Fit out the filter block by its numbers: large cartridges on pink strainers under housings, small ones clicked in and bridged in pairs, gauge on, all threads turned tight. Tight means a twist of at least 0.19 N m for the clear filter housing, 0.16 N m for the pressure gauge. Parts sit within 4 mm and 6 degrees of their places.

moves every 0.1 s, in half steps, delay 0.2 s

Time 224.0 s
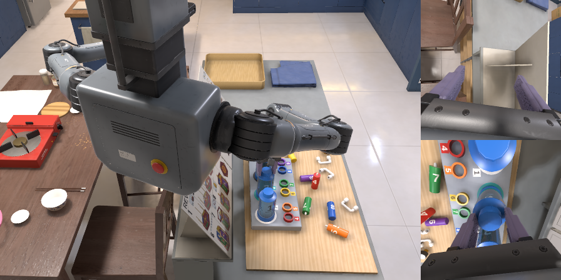C540 R549780528500600500404500473050e586684471 L452730620542583538591464479094e363658552

R500498500499392498500
R501498502500390500500
R499500498500390500500
R500500500500390500500
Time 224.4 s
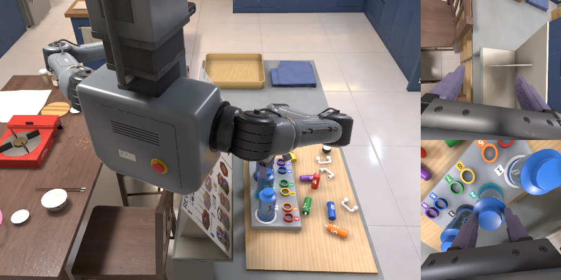C540 R549780528500600501455501411050e586679474 L452730620542583538591464479094e363658552

R500500500500390500500e499474517
R500500500500392500500
R500500500502392499500
R500500500502390499500e497472518
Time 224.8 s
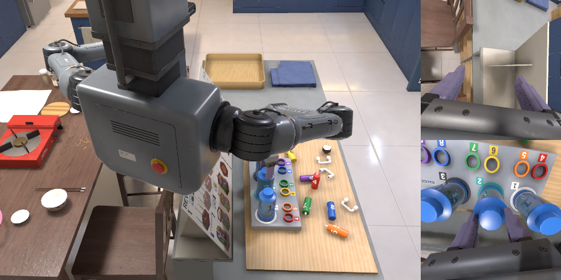C540 R549780528500600500536500407050e586674476 L452730620542583538591464479094e363658553

R500500500500390500500
R501500502500390500500
R500500500500392500500
R499500498499390498500
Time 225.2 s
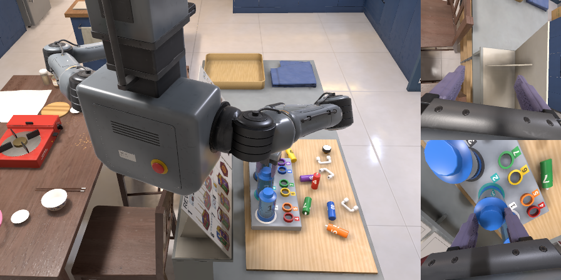C540 R549780528500600501593500464050e586668480 L452730620542583538591464479094e363658552

R500498500502392499485
R500498500500402500500e497486507
R500500500500424500500
R498502501500486500500
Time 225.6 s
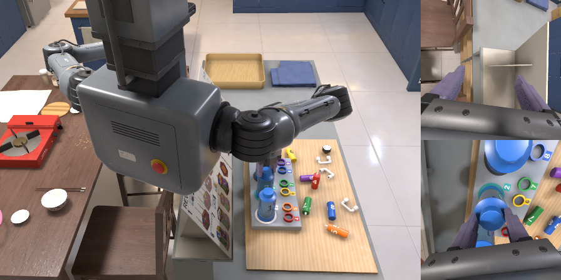C540 R549780528500600501590500544050e584663484 L452730620542583538591464479094e363658552

R500500500500552500500
R501500497500590500500
R499500498498606501500
R498500497498610501494
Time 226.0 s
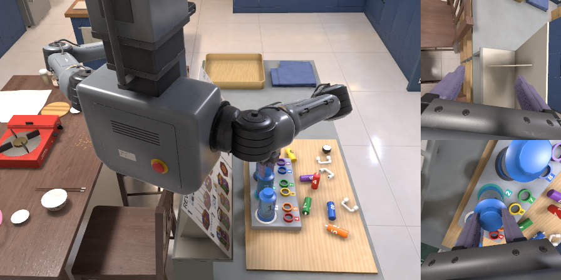C540 R549780528500600501583499556041e584663483 L452730621542583538591464479094e363658553

R498500497501612502500
R498500497501612502500e505524482
R498500497499612503500
R496500498499610503500
